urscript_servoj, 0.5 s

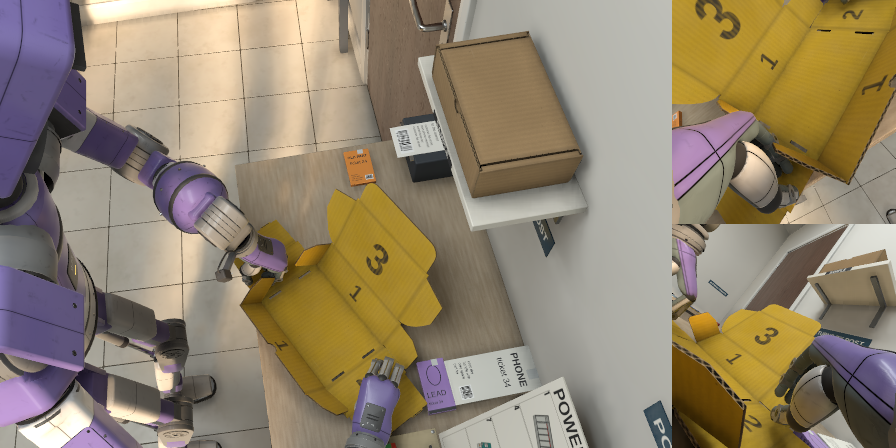R joints 39 39 -31 58 140 -60 -107, 510 -199 42, 34 63 -70, 33 62 71, 10, tips 14 34 124, 21 60 125, 4 60 125, -13 60 122. L joints 30 19 -50 119 11 -103 54, 318 31 18, -33 1 -94, -94 0 33, 15, tips 15 -30 124, 21 -58 123, 4 -62 123, -12 -67 121. Torso joints 511. Base. Camera 392 -522 1214, 7 47 -88, 98 -18 -2
servoj([0.6721, 0.6764, -0.5484, 1.0209, 2.4429, -1.0409, -1.8757]) # right
rq_move(227) # right
set_thumb([0.014, 0.034, 0.124]) # right
set_index([0.021, 0.060, 0.125]) # right
set_middle([0.004, 0.060, 0.125]) # right
set_ring([-0.013, 0.060, 0.122]) # right
servoj([0.5232, 0.3337, -0.8665, 2.0741, 0.1918, -1.7960, 0.9384]) # left
rq_move(215) # left
set_thumb([0.015, -0.030, 0.124]) # left
set_index([0.021, -0.058, 0.123]) # left
set_middle([0.004, -0.062, 0.123]) # left
set_ring([-0.012, -0.067, 0.121]) # left
set_torso([0.511])
set_base([0.000, 0.000, 0.0000])

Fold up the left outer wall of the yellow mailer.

servoj([0.6713, 0.6820, -0.5489, 1.0324, 2.4408, -1.0327, -1.8700]) # right
rq_move(228) # right
set_thumb([0.014, 0.035, 0.124]) # right
servoj([0.5730, 0.2847, -0.7989, 1.9475, 0.3446, -1.8581, 0.8855]) # left
rq_move(255) # left
set_thumb([0.017, -0.053, 0.116]) # left
set_index([0.021, -0.053, 0.121]) # left
set_middle([0.004, -0.060, 0.124]) # left
set_ring([-0.012, -0.064, 0.122]) # left
